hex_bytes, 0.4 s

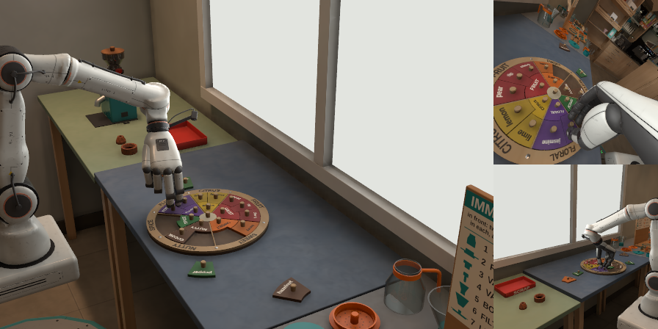R -225 865 1585, 0 100 0, 23 0 -97, 15, tips 21 48 176, 34 84 178, 8 85 178, -14 60 83, -31 58 75. Base. Camera 1696, -1 43 90, 100 1 0

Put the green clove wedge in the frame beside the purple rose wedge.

8E45586DF80F81558EDFD80080080080080E80080080080080180683180B7EF847800800800
